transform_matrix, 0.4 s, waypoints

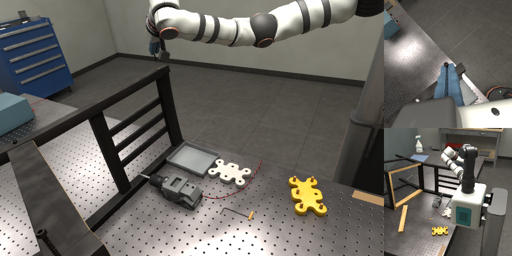R 270 -708 393, -36 -60 -71, -88 47 5, 3. Camera 876 -182 627, -68 -47 -56, -51 86 -10
matrix: -0.303 -0.880 -0.365 0.270 -0.646 0.471 -0.601 -0.708 0.701 0.054 -0.711 0.393; gripper: 0.003

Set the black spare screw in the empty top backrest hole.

matrix: -0.297 -0.884 -0.360 0.268 -0.649 0.464 -0.603 -0.707 0.700 0.055 -0.712 0.379; gripper: 0.000
